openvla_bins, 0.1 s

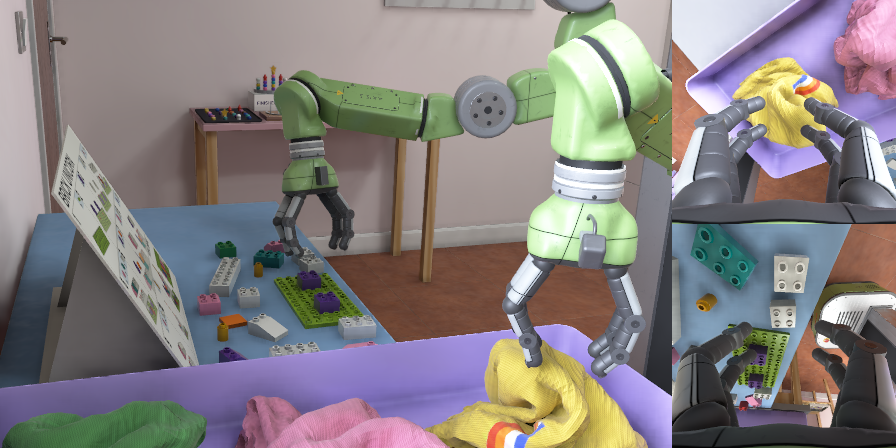R -34 37 1286, 10 99 8, 86 -12 50, 70, tips 18 -43 146, 18 43 146, -18 42 146, -18 -43 146. L 217 117 702, -3 96 29, -97 -9 22, 42, tips 18 29 147, 18 -29 147, -18 -29 147, -18 29 147. Base. Camera 460, 3 -96 -29

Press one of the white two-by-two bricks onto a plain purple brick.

128 128 128 128 128 128 142 128 128 128 128 128 128 128 128 128 128 128 128 128 128 128 128 128 128 85 128 128 128 128 128 128 128 128 128 128 128 128 128 128 128
